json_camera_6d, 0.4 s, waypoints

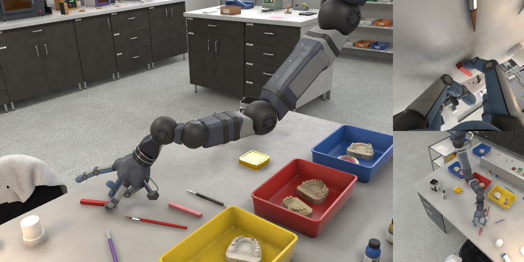R -231 182 1044, -60 73 32, -80 -55 -26, 54, tips 0 28 101, 28 0 146, 0 98 141, -28 0 146. Camera 600, -5 -91 -41
{"arm": {"position": [-0.231, 0.182, 1.044], "rotation": [0.014, 0.410, -0.912, -0.798, -0.545, -0.258], "gripper": 0.054, "thumb": [0.000, 0.028, 0.101], "index": [0.028, 0.000, 0.146], "middle": [0.000, 0.098, 0.141], "ring": [-0.028, 0.000, 0.146]}}

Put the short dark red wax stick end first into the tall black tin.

{"arm": {"position": [-0.221, 0.187, 1.033], "rotation": [0.013, 0.411, -0.912, -0.798, -0.545, -0.257], "gripper": 0.054, "thumb": [0.000, 0.028, 0.100], "index": [0.027, 0.000, 0.147], "middle": [0.000, 0.099, 0.141], "ring": [-0.027, 0.000, 0.147]}}
